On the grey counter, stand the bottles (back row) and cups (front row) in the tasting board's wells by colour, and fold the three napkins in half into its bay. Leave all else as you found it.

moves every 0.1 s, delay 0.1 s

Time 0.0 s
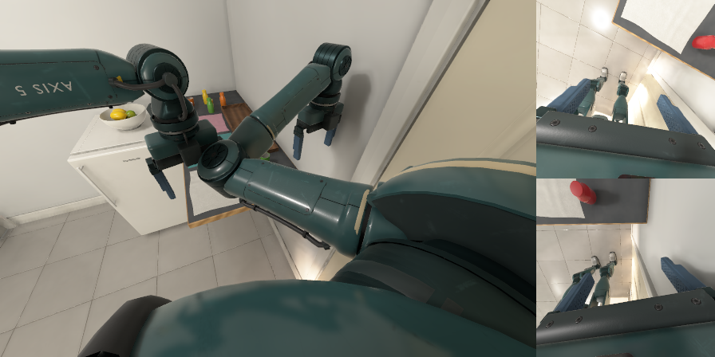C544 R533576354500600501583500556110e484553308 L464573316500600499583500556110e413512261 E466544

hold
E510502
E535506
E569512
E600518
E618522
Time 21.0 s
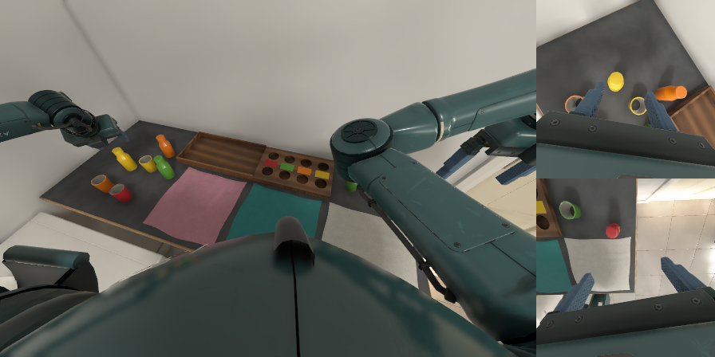C551 R608573306500600501599500490110e540550302 L373600362473583548587500549066e372533265 E506552

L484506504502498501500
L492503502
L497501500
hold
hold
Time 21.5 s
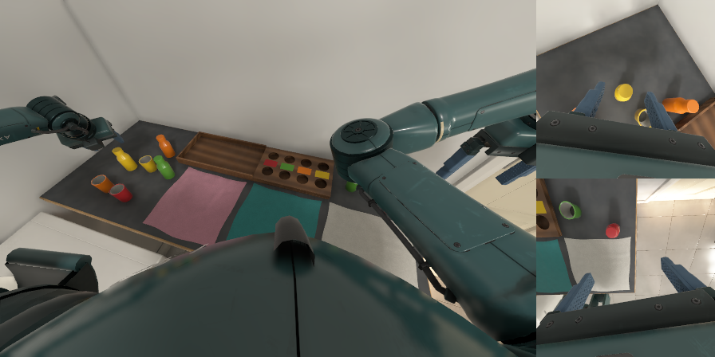C551 R608573306500600501599500490110e540550302 L367602364471582549586500551066e372534266 E506552

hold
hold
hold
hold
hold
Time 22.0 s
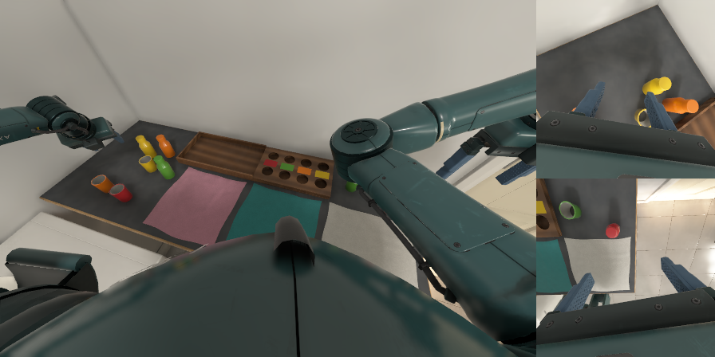C551 R608573306500600501599500490110e540550302 L367602364471582549586500551066e372534266 E506552

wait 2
L502501503500502500493
L504501505500504500500
L506502508500506500500
L508503510500509500500
L511504513500511500500
L513503515500513500500
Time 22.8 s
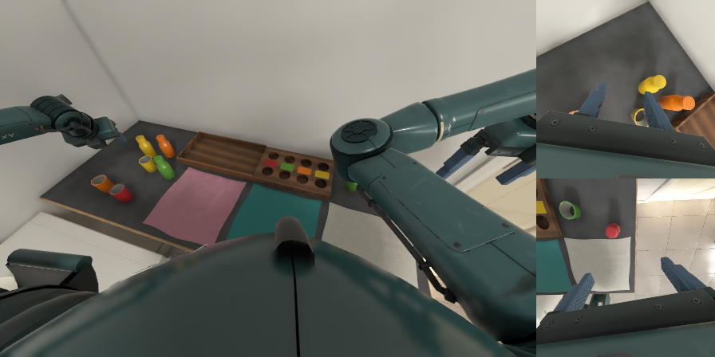C551 R608573306500600501599500490110e540550302 L370603367475582552590500543059e373534268 E506552

L515504516500514500500
L514504515500514500500
L514504515500514500500
L514504515500514500500
L511505514500511500500
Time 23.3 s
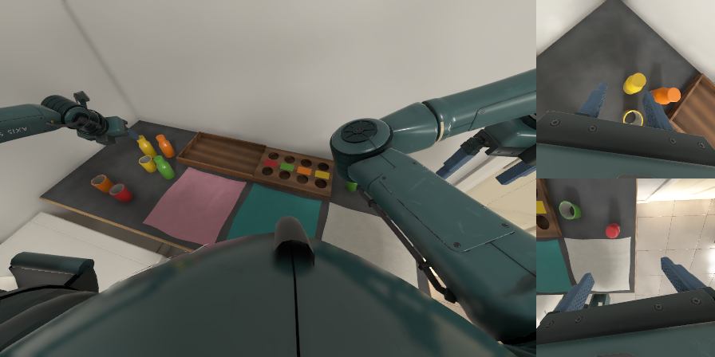C551 R608573306500600501599500490110e540550302 L377605374489582556598500520059e376534274 E506552

L507506513500507500500
L503507511500504500500
L501506509
L500504505e504499505
Le502498504
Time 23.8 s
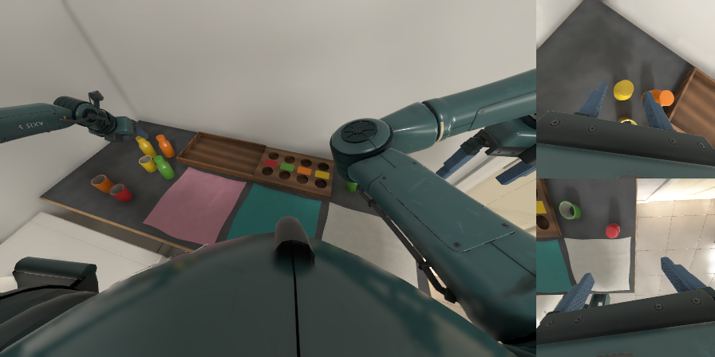C551 R608573306500600501599500490110e540550302 L380608381496582557600500508059e379535280 E506552

hold
hold
L500502501
L500505501500499500500
L500509502
